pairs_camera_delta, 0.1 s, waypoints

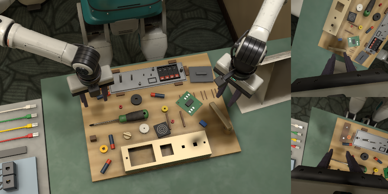R -167 9 1141, -4 41 91, 94 -30 18, 55. L 251 3 1076, -3 45 89, -72 -63 29, 34. Base. Camera 1904, 3 -45 -89

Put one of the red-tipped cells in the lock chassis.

R: position x=+14 y=-18 z=+11 rotation rx=+2.9 ry=-1.5 rz=-0.5 grip=-2 | L: position x=+0 y=+0 z=+0 rotation rx=-0.2 ry=-0.1 rz=+0.1 | base forward=+0 left=+0 turn_left=+0.0
